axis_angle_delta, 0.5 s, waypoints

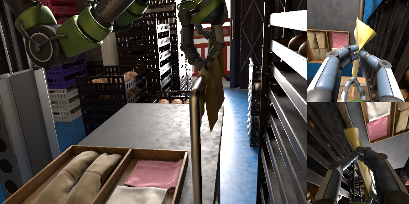R 656 -217 382, 0 20 -98, -98 21 4, 0, tips 0 -6 146, 12 5 147, -12 5 148. L 655 -56 436, 0 15 -99, 100 1 0, 0, tips 0 8 144, 12 -6 145, -12 -3 146. Base. Camera 719 -800 470, -29 91 -29, 96 28 -8

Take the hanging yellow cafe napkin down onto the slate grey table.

right position: -0.1 -0.6 2.8; rotation: -0.97 0.04 -0.23 6.4; thumb: 0.0 0.9 -0.4; index: 0.0 -0.6 -0.3; middle: 0.0 -0.8 -0.4
left position: -0.2 0.0 0.0; rotation: -1.00 0.04 -0.01 4.7; thumb: 0.0 -0.8 -0.4; index: 0.0 0.5 -0.2; middle: 0.0 0.7 -0.4
base: 0.0 0.0 0.0
